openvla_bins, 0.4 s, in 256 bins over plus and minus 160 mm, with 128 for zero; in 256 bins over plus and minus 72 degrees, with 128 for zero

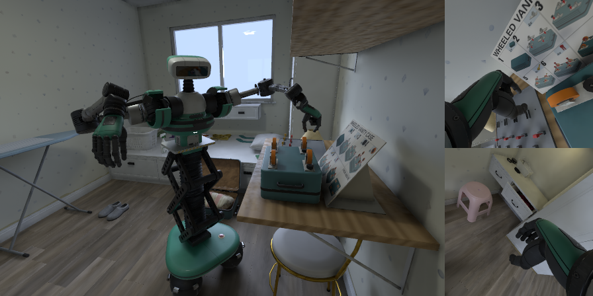R -313 36 655, 5 95 30, 7 30 -95, 42, tips 15 18 125, 21 75 125, 4 76 125, -12 76 122, -28 78 109. L 449 -93 1086, 7 82 57, -98 -4 18, 16, tips 15 -25 124, 15 -68 125, 6 -44 74, -10 -40 66, -21 -39 60. Base. Camera 1336, -4 -95 -30

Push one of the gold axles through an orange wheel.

128 128 128 128 128 128 112 128 128 128 128 128 128 128 128 128 128 128 128 128 128 128 146 120 204 141 125 125 39 128 129 129 128 124 129 128 129 129 127 128 129 128 128 128 128 128 128
